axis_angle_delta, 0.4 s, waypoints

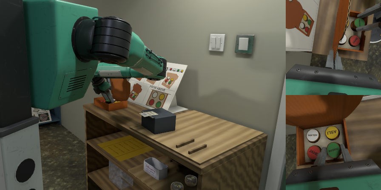R 604 60 854, 46 -23 -86, -44 -90 0, 42. L 751 135 906, -21 -35 -91, -87 49 1, 2. Base. Camera -553 -598 1216, 90 35 -24, 37 -93 3

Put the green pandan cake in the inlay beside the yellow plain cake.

right position: 0.0 0.0 -1.7; rotation: 0.32 -0.95 0.05 0.1; gripper: 4.1
left position: 0.0 0.0 0.0; rotation: 0.38 0.86 -0.35 0.1; gripper: 0.5
base: 0.0 0.0 0.0
